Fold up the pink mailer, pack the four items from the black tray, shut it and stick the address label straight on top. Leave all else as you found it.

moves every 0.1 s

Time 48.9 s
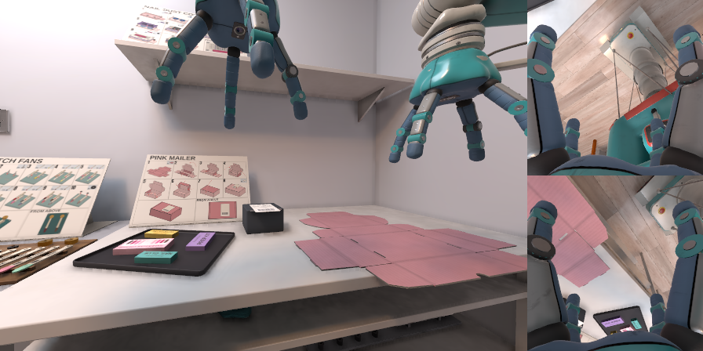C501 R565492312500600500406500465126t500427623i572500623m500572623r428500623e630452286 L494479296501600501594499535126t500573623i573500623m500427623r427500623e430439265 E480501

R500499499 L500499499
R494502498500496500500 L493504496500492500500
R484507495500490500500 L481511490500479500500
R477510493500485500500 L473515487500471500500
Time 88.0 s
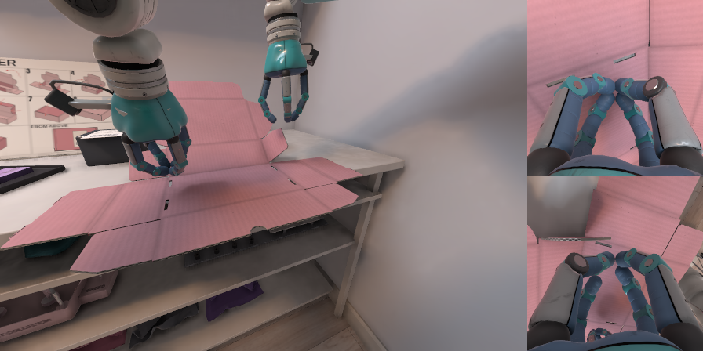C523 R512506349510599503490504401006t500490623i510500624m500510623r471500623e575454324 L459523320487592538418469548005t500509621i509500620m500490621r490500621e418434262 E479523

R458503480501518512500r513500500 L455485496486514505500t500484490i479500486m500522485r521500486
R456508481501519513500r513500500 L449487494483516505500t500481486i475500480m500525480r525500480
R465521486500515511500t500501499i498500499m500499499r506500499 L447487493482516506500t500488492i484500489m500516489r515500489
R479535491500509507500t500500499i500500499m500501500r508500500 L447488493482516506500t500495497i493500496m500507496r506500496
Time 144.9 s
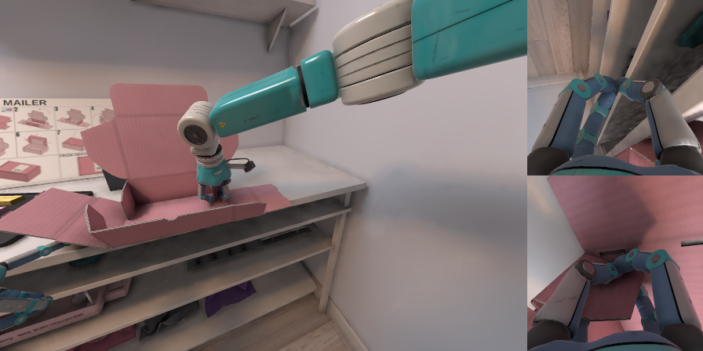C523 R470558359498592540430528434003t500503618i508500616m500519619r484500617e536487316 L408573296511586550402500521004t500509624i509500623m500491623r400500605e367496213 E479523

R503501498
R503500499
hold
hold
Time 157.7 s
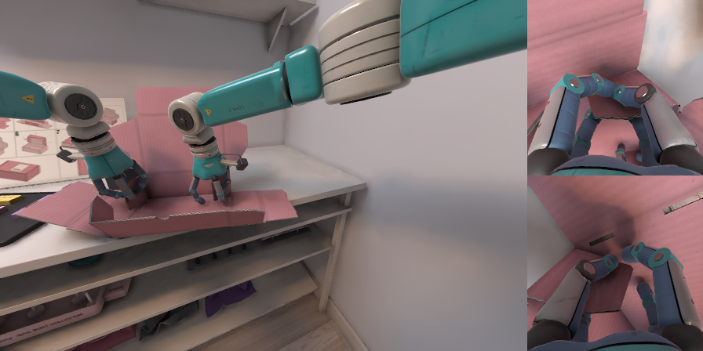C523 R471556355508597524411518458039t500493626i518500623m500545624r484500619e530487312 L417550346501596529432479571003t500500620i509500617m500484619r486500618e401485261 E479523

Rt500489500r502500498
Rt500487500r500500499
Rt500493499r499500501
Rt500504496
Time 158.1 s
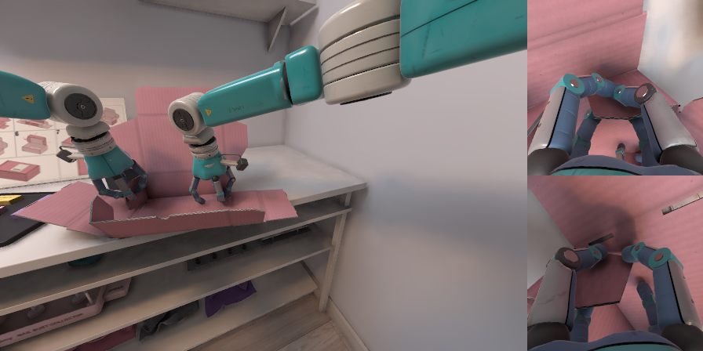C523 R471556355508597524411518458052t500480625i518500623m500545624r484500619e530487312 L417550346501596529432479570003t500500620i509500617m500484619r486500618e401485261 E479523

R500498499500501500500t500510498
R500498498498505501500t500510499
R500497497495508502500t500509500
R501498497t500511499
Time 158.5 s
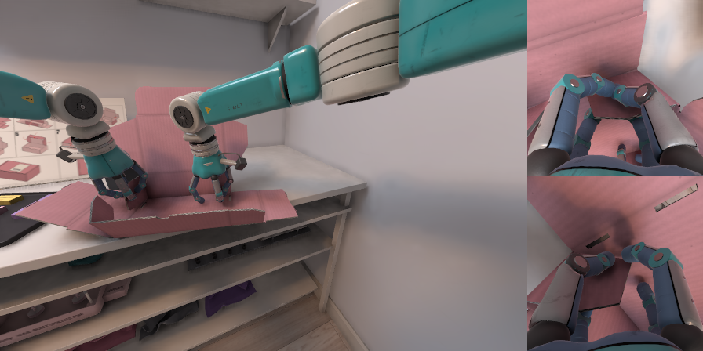C523 R471556354509598519408515464040t500492624i518500623m500545624r484500619e529487312 L417550346501596529432479570003t500500620i509500617m500484619r486500618e401485261 E479523

R501499498499502501500t500511498
R500499499t500508497
Rt500502497
Rt500495497
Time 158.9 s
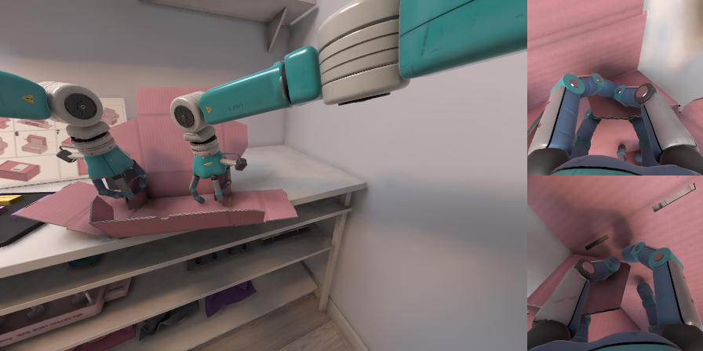C523 R471556354508598519408515464035t500497622i518500623m500545624r483500619e529487312 L417550346501596529432479570003t500500620i509500617m500484619r486500618e401485261 E479523

Rt500492497r501500499
Rt500492497i508500500
Rt500490501i509500500
Rt500493504i510500500
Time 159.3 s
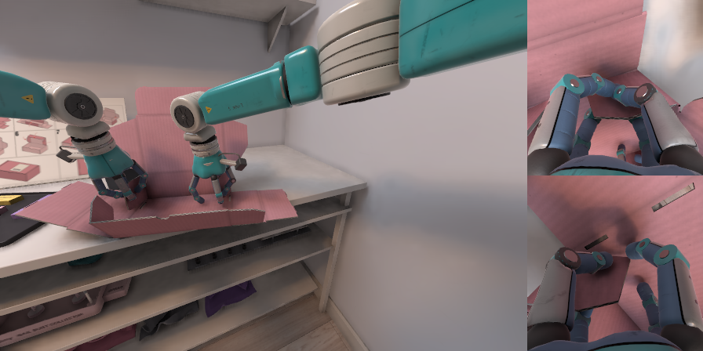C523 R471556354508598519408515464046t500486621i525500623m500545624r484500618e529487312 L417550346501596529432479570003t500500620i509500617m500484619r486500618e401485261 E479523

Rt500503503i511500500
Rt500505502i512500500
Rt500510500i512500500
Rt500511500i512500500r499500501
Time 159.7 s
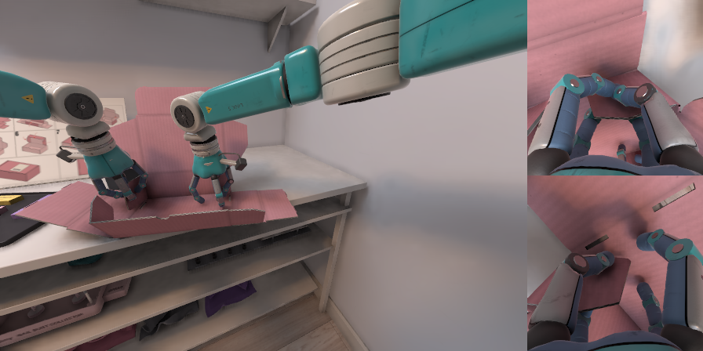C523 R471556354508598519408515464042t500489624i536500624m500545624r484500618e529487312 L417550346501596529432479570003t500500620i509500617m500484619r486500618e401485261 E479523

Rt500512498
Rt500509497
Rt500503497
Rt500495497r501500500
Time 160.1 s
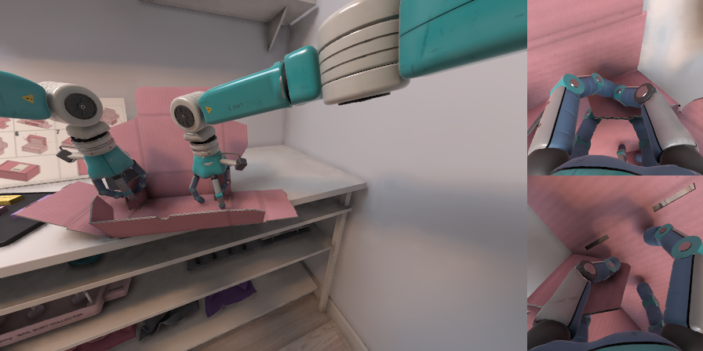C523 R471556354508598519408515464034t500497623i544500623m500545624r483500620e529487312 L417550346501596529432479570003t500500620i509500617m500484619r486500618e401485261 E479523

Rt500493497r502500499
Rt500493496r503500499
Rt500490499r502500499
Rt500492503r499500500
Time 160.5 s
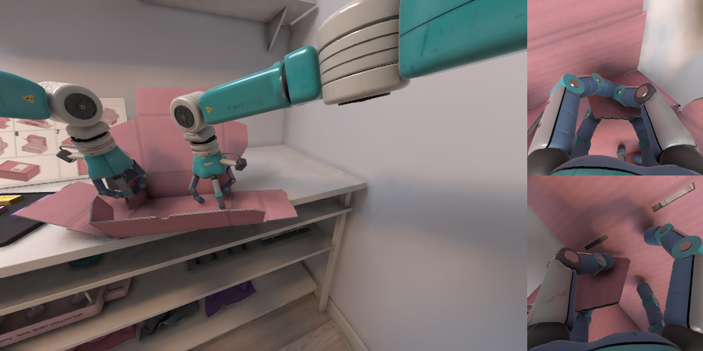C523 R471556354508598519408515464045t500487620i544500623m500545624r485500619e529487312 L417550346501596529432479570003t500500620i509500617m500484619r486500618e401485261 E479523

R500499501t500500504
R500500502t500505503
Rt500509501
Rt500511499
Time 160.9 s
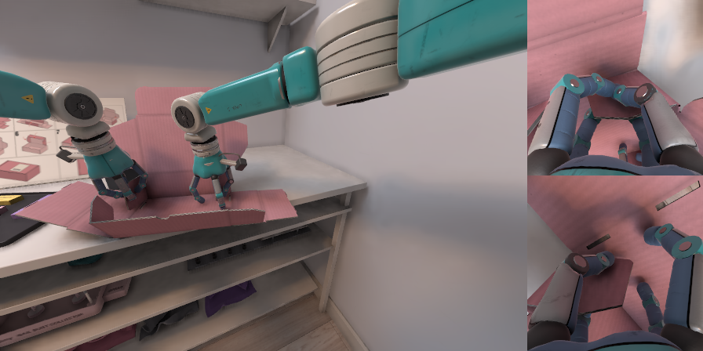C523 R471556355508598519408515464041t500491624i544500623m500545624r484500619e529487312 L417550346501596529432479570003t500500620i509500617m500484619r486500618e401485261 E479523

Rt500512498
hold
Rt500506498r503500501
Rt500503495r507500501
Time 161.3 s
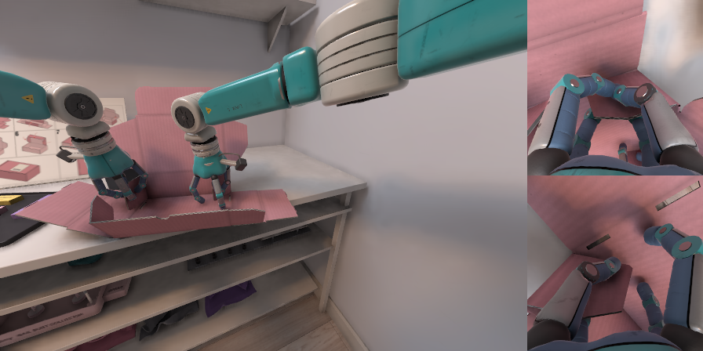C523 R471556355508598519408515464033t500498623i544500623m500545624r483500620e529487312 L417550346501596529432479570003t500500620i509500617m500484619r486500618e401485261 E479523

Rt500498496
Rt500493497r507500501
Rt500494496r507500500
Rr507500500
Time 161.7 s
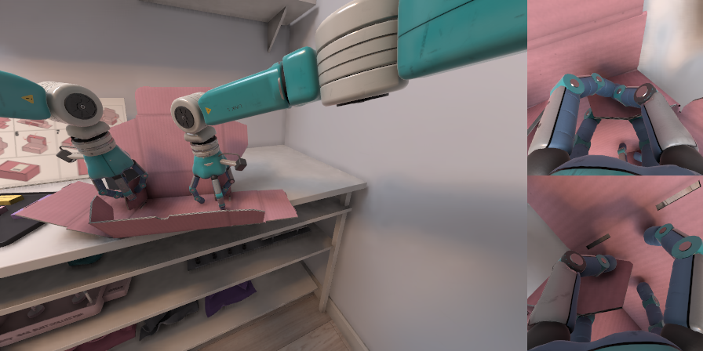C523 R471556355508598519408515464040t500491619i544500623m500545624r488500622e529487312 L417550346501596529432479570003t500500620i509500617m500484619r486500618e401485261 E479523

Rt500501500r507500500
hold
hold
Rr499500500
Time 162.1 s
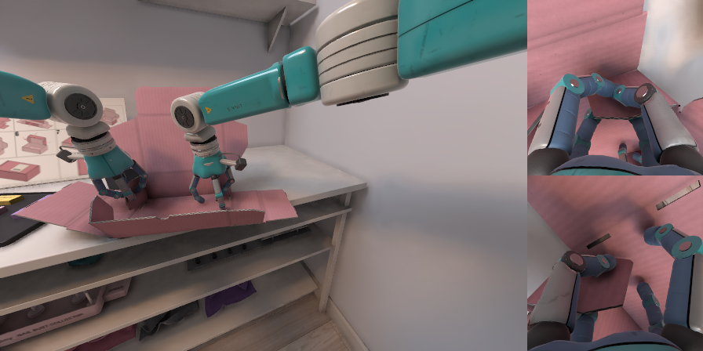C523 R471556355508598519408515464040t500492620i544500623m500545624r490500624e529487312 L417551346501596529432479570003t500500620i509500617m500484619r486500618e401485261 E479523

Rr499500499
Rr497500499
Rr498500499
Rt500500501r500500499
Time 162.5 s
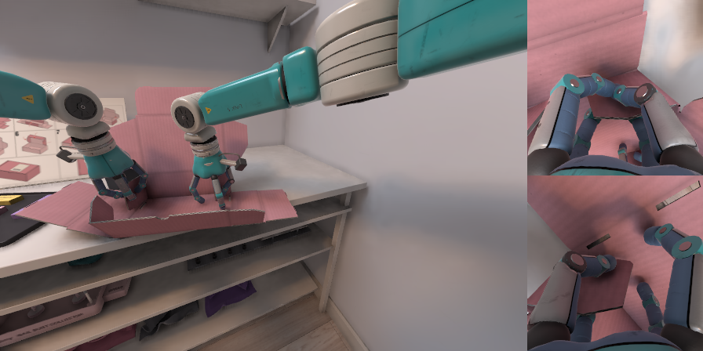C523 R471556355508598519408515464040t500492620i544500623m500545624r488500623e529487312 L417550346501596529432479570003t500500620i509500617m500484619r486500618e401485261 E479523

Rt500513497r515500492
hold
Rt500511496
hold
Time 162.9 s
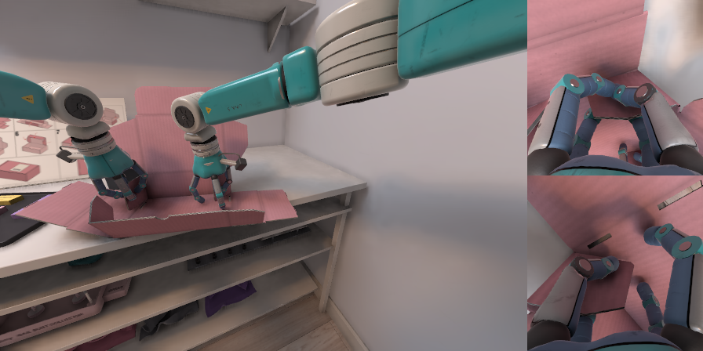C523 R471556355508598519408515464036t500496622i544500623m500545624r489500623e529487312 L417551346501596529432479571003t500500620i509500617m500484619r486500618e401485261 E479523

Rt500508495
Rr514500492
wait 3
Ri513500500m500513500
Ri514500499
Ri513500499
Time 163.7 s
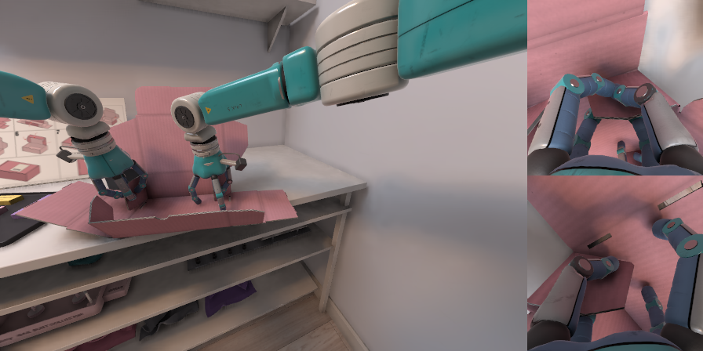C523 R471556355508598519408515464046t500496622i555500623m500556624r489500623e529487312 L417551346501596529432479571003t500500620i509500617m500484619r486500618e401485261 E479523

Ri508500499m500504499
hold
Ri502500500
hold
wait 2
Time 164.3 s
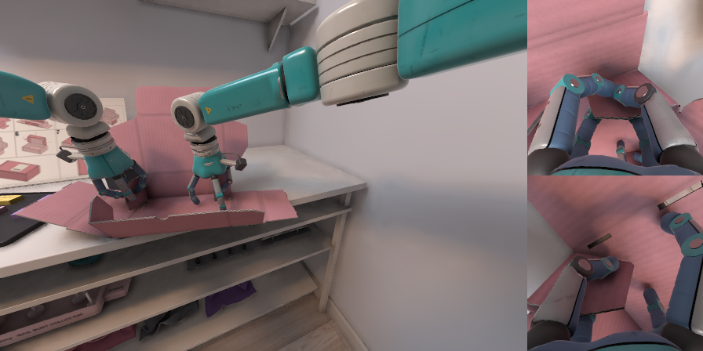C523 R471556355508598519408515464049t500496622i561500623m500558623r489500623e529487312 L417551346501596529432479571003t500500620i509500617m500484619r486500618e401485261 E479523

R500499500500497500500 L501498494500497500500
R499499501500493500500 L502498488500493500500
R500499502500492500500 L502499485500491500500
R500499502500492500500 L503499485500491500500
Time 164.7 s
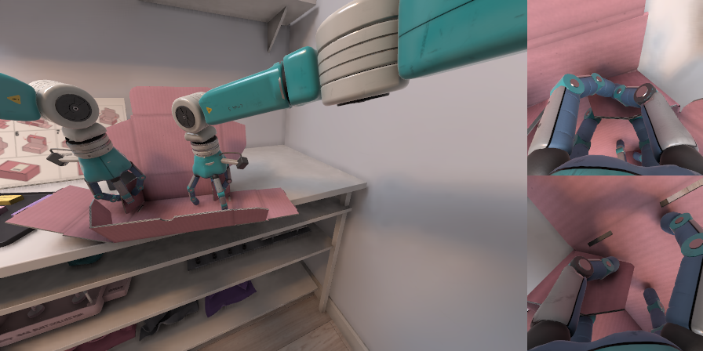C523 R470556355506598520412515456048t500496621i561500623m500558623r489500623e529487312 L418550341498596529426479563003t500500621i509500617m500484619r485500618e398484259 E479523

R500499502500492500500 L503499485500492500500
R499499501500492500500 L503499485500492500500
R499499501501492500500 L503499485500491500500
R499498501501492500500 L503498486500492500500
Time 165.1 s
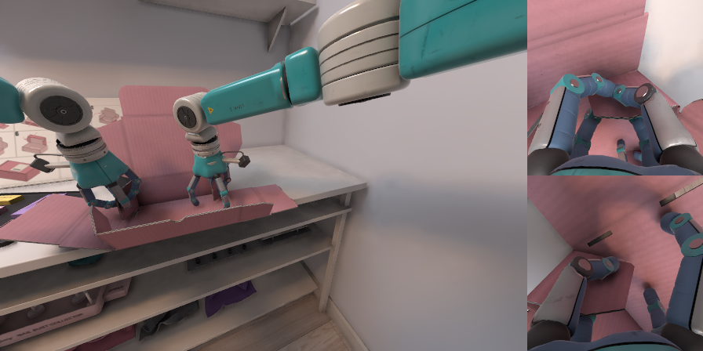C523 R470556356504598521418515445048t500496621i561500623m500558623r489500623e529487312 L419551335495595529418479554003t500500621i509500617m500484619r485500618e393482256 E479523

L502498491499495500500
hold
hold
hold
R500500499502500499500 L502500499
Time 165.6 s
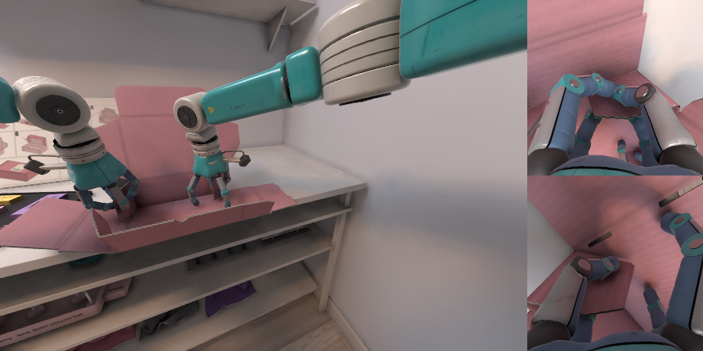C523 R470556356504598521419515443048t500496621i561500623m500558623r489500623e530487312 L419550334494596528417480552003t500500621i509500617m500484619r485500618e393482255 E479523

R500500499504500498500 L503501499
R500500499
hold
R501500500501500500500
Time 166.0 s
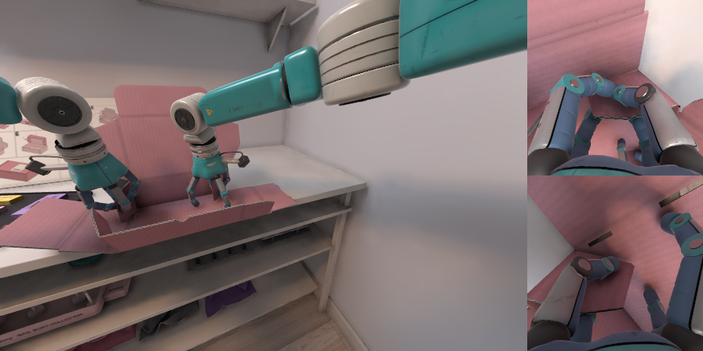C523 R469556356505597524420518443048t500496621i561500623m500558623r489500623e529487312 L420551334494596528417479551003t500500621i509500617m500484619r486500618e393482255 E479523

Rm500500501
hold
Ri500500501
Rm500499501
R501503499
R501506499m500500499
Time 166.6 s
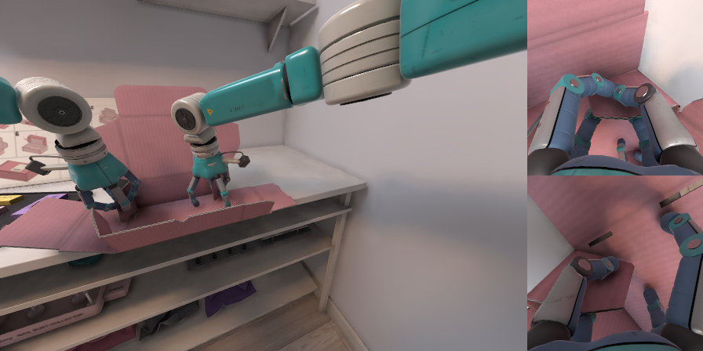C523 R469556356504597524420518443048t500496621i561500623m500558623r489500623e530487313 L420551334494596529417479551003t500500621i509500617m500484619r486500618e393482255 E479523

R501508499i500500499
R501509499
R501509499m500499500
R501509499i500500501m500499502
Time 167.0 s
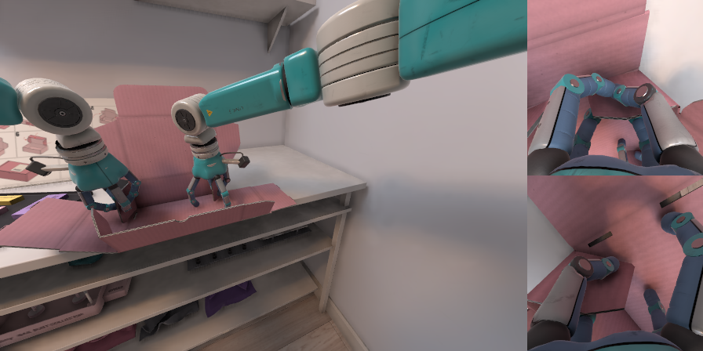C523 R469557356504597524420518443048t500496621i561500622m500558622r489500623e529487312 L420551334494596529417479551003t500500621i509500617m500484619r486500618e393482256 E479523

Ri500500502m500498503
hold
Ri500500501m500500501
hold
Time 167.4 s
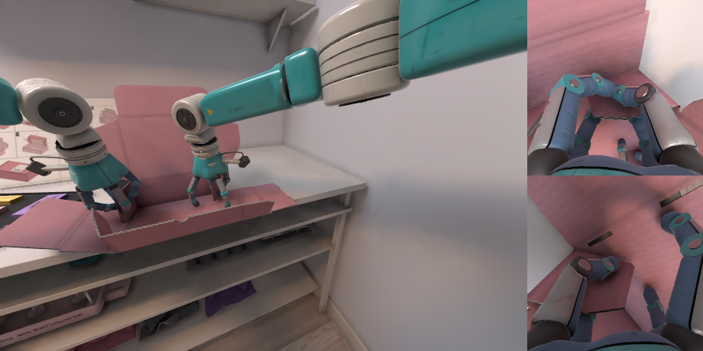C523 R469556356504597523420517442048t500496621i561500623m500558623r489500623e529487312 L420551334494596529417479551003t500500621i509500617m500484619r486500618e393482256 E479523

Lt500487491i490500494m500511493r510500494
R501510499m500501500 Lt500496497i497500498m500504498r504500498
R501510499502501499500 Lt500501500i502500500m500499500r499500500
Lt500502500i503500500m500498500r498500500
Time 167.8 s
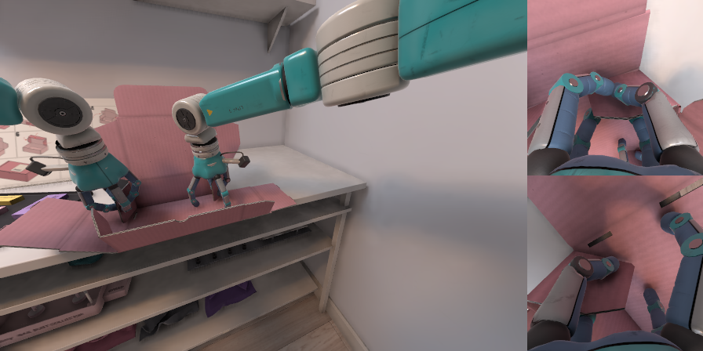C523 R469557357504597523420517443048t500496621i561500623m500558623r489500623e529488312 L420551334494596528417479551006t500502621i511500617m500483619r485500618e393482256 E479523

Lt500503500i503500500m500497500r497500500
Lt500504500i504500500m500496500r496500500
Lt500519501i512500503m500486502r486500503
Lt500524501i512500505m500485503r487500504
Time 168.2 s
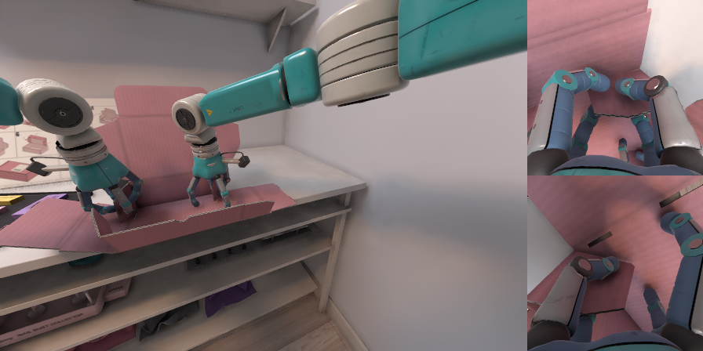C523 R469557357504597523420517443048t500496621i561500623m500558623r489500623e529487312 L420551334494596528417480552027t500514622i518500619m500474620r476500620e393482256 E479523

Lt500517501i508500504m500491503r491500503
Lt500506501i503500503m500498502r498500502
Lm500503501r502500501
Li501500501m500505501r505500501
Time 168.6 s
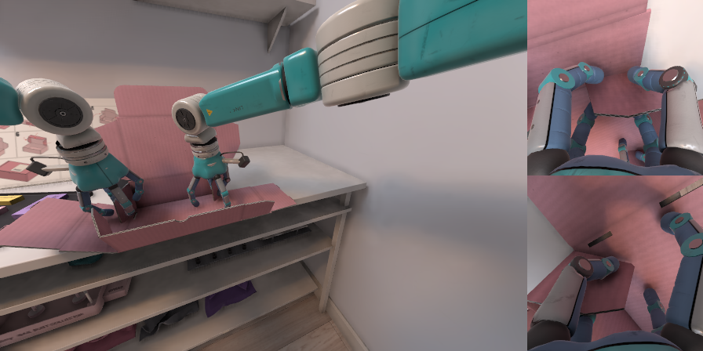C523 R469557357504597523420517443048t500496621i561500623m500558623r489500623e529487312 L420551334494596528417480552042t500525623i524500623m500470623r472500623e393482256 E479523

Lm500506500
hold
Lr501500500
hold
L500497500
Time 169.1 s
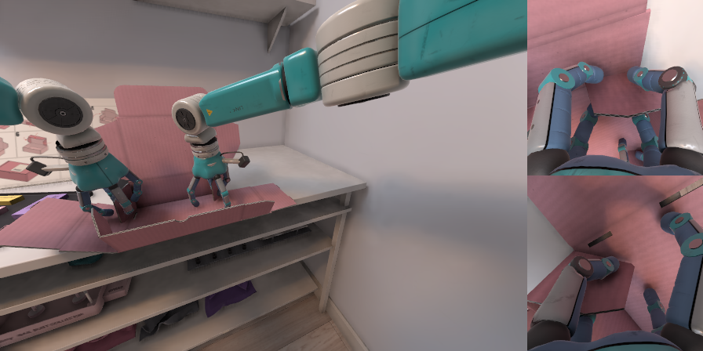C523 R469557357504597523420517443048t500496621i561500623m500558623r489500623e529487312 L420551334494596528417479552037t500525623i524500623m500475623r475500623e393482256 E479523

L501487498
L501476497
L502471496
L502471497
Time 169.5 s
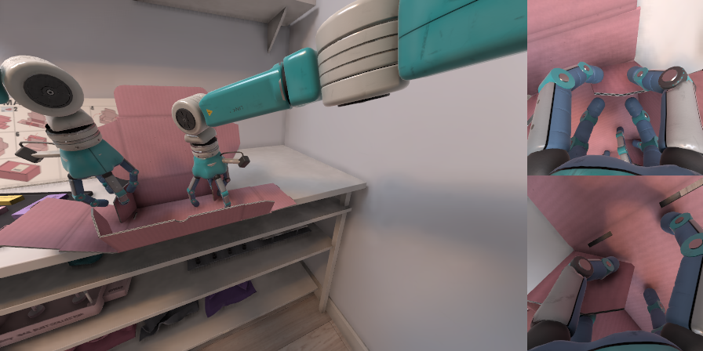C523 R469557357504597523420517443048t500496621i561500623m500558623r489500623e529487312 L421543333494596529417479551037t500525623i524500623m500475623r475500623e391478255 E479523

L502471497
R501511499 L502471493500499500500
L506476475501494501500
L510480457503489501500
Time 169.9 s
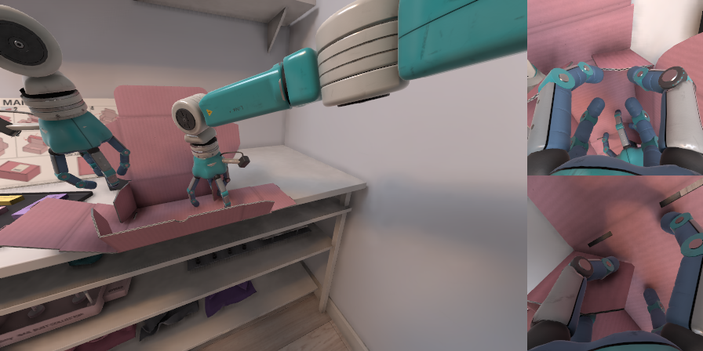C523 R469557357504597523420517443048t500496621i561500623m500558623r489500623e529487312 L422531327492595529415478548037t500525623i524500623m500475623r475500623e387471252 E479523

L511483448503486501500
L509485447502486500500e483484480
L501497448499489498500
L491510449496491495500
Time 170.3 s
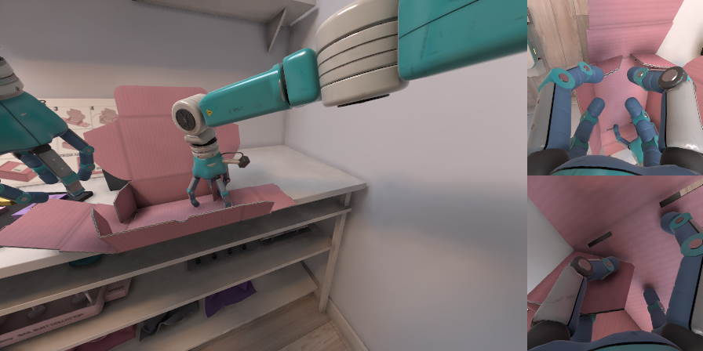C523 R469557357504597523420517443048t500496621i561500623m500558623r489500623e528488312 L426526305487594531408477531037t500525623i524500623m500475623r475500623e378465242 E479523

L486517448495492493500
L486517449495493492500
L486517449495493492500
L485517449495493492500e481502456
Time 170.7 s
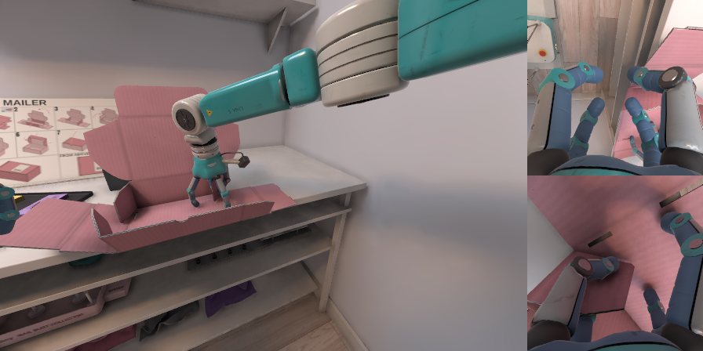C523 R469557357505597523420517443048t500496621i561500623m500558623r489500623e529488312 L420534282494597523403489521037t500525623i524500623m500475623r475500623e368468225 E479523

L486517449495494492500e485498455
L487516452495494493500
L492510470496496496500
L497503490
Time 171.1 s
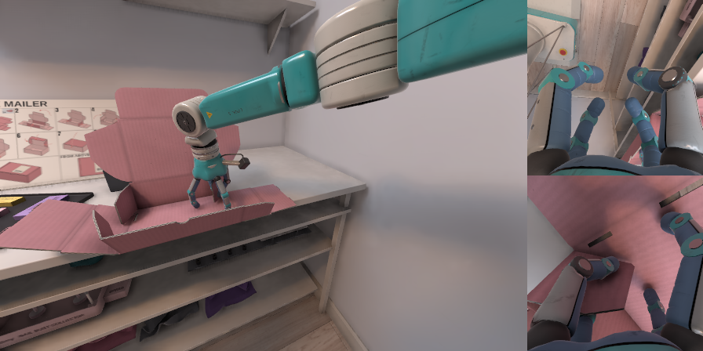C523 R469558357505597523420517443048t500496621i561500623m500558623r489500623e528488312 L415541264502598518401499514037t500525623i525500623m500475623r475500623e363468208 E479523

hold
hold
Lt500493500i492500500m500509500r490500500
Lt500489502i493500501m500507501r485500502
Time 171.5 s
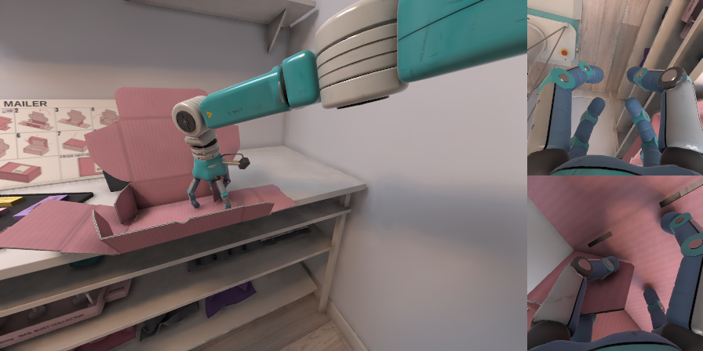C523 R469558357504597523420517443048t500496621i561500623m500558623r489500623e528488312 L415542263502599517401500514037t500525623i524500623m500475623r475500623e363468208 E479523

Lt500489501i493500501m500507501r483500502
Lt500489499i493500500m500507500r483500501
Lt500493499i492500500m500508500r482500500
L500499501i492500499m500509499r482500499
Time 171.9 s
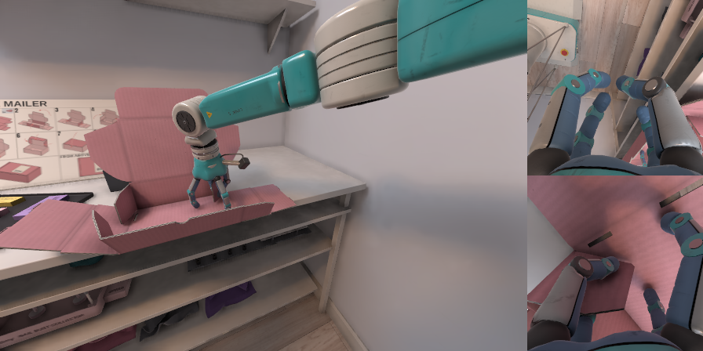C523 R469558357504597523420517443048t500496621i561500623m500558623r489500623e528488312 L415542263502599517401500514011t500510623i514500624m500485624r452500625e363468208 E479523

Li494500499r482500497
Lr482500496
Lr483500495
Lr483500494
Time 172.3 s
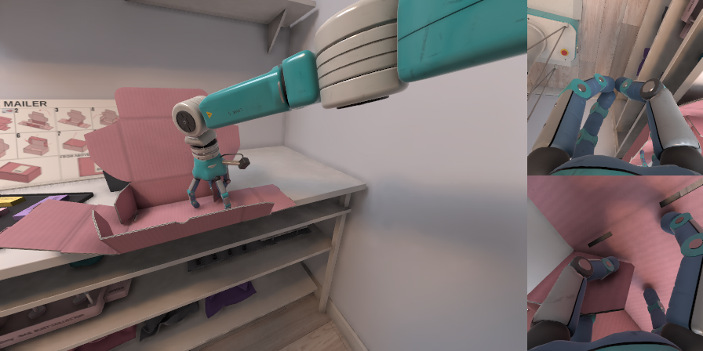C523 R469558357504597523420517443048t500496621i561500623m500558623r489500623e528488312 L415541263502599517401500514004t500509623i509500623m500491623r431500622e363468208 E479523

Lr483500492
Lr485500492
Lr499500501
Lr493500497
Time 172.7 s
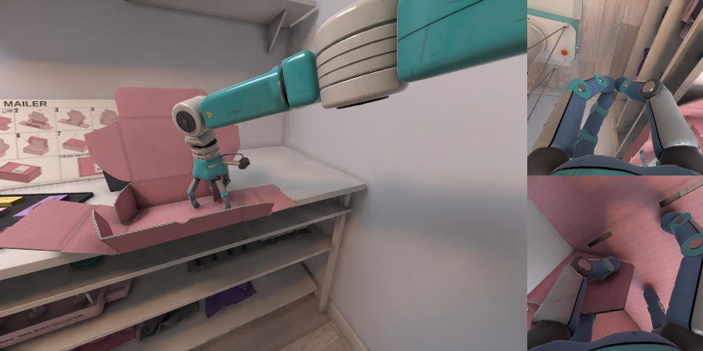C523 R469558357504597523420517443048t500496621i561500623m500558623r489500623e528488312 L415541263502599517401500514004t500509623i509500623m500491623r414500615e363468208 E479523

Lr491500495
Lr489500492
Lr492500493
hold
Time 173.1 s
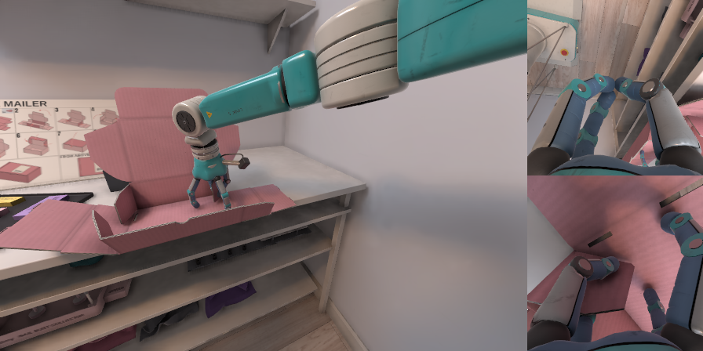C523 R469558357504597523420517443048t500496621i561500623m500558623r489500623e528488312 L415541263502599517401500514004t500509623i509500623m500491623r404500609e363468208 E479523

hold
hold
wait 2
L497515506501497500500
L495531512503495499500
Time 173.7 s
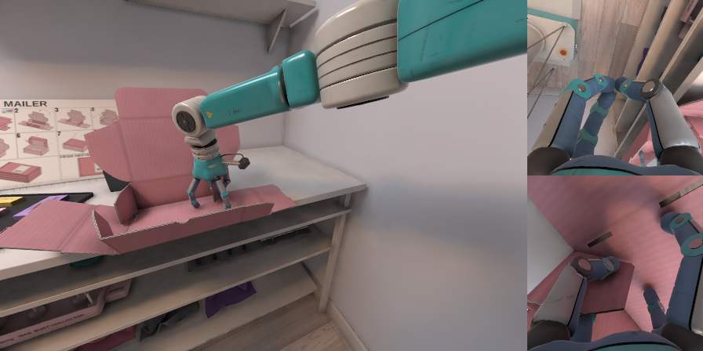C523 R469558357504597523420517443048t500496621i561500623m500558623r489500623e528488312 L415544264501598518401499512004t500509623i509500623m500491623r403500607e363470208 E479523

L495538514503494499500
L494537513503494500500
L494537513503494500500e503523509
L494534514504495500500
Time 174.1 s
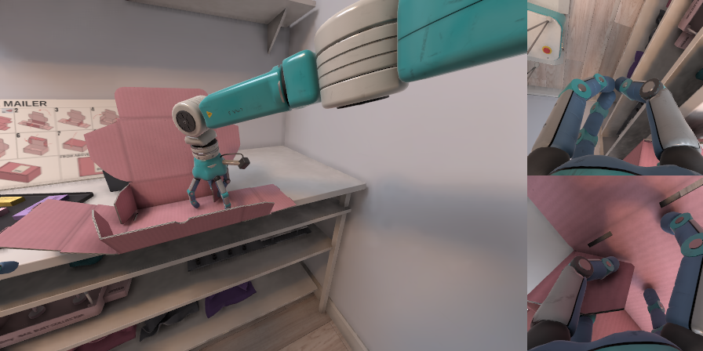C523 R469557357504597523420517443048t500496621i561500623m500558623r489500623e529488312 L412560270501598522400500503004t500509623i509500623m500491623r403500607e364480212 E479523

L493521518503497500500
L491508522503498500500
R501510499 L491502524503499500500
L492499522502501500500
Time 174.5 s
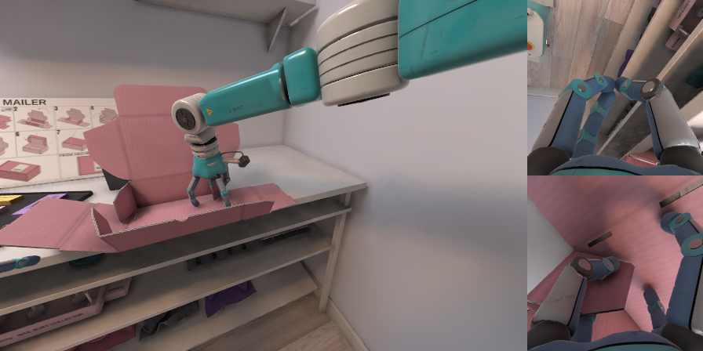C523 R469556357504597523420517443048t500496621i561500623m500558623r489500623e529487312 L409565279500596526400500500004t500509623i509500623m500491623r403500607e365484215 E479523

R501511499 L497487516501504500500
L503474509501506500500
L507468506500507500500e499480503
L510469507500507500500r498500499e501480507
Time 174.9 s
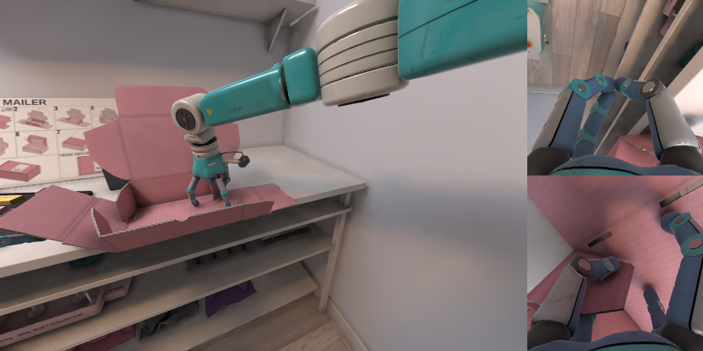C523 R469556357505597523420517443048t500496621i561500623m500558623r489500623e529487312 L409557283502596527400500507004t500509623i509500623m500491623r403500607e365479217 E479523

L515472509500505500500r497500498
L520477510501502500500
L525485512503494500500r500500499
L529492512506486500500
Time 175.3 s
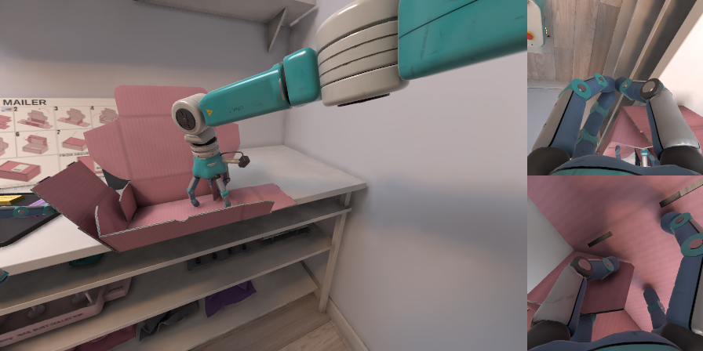C523 R469556357504597523420517443048t500496621i561500623m500558623r489500623e529487312 L417547288502596529400499508004t500509623i509500623m500491623r402500607e367476223 E479523

L532495512507482500500r498500498
L532497513507482500500r495500496
L532500513508484501500r495500495e521525529
L532502514508485502500r499500499e526552522
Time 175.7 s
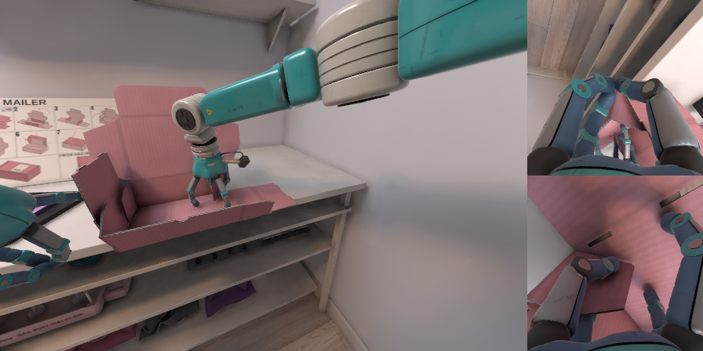C523 R469557357504597523420517443048t500496621i561500623m500558623r489500623e529488312 L430546293493592539402500482004t500509623i509500623m500491623r402500607e374484235 E479523

L532503514508485502500r502500501e535576514
L529504515507486502500r502500501e542577508
L523505519507489502500r502500501e540552509
L517505524506493503500r502500501e531527511
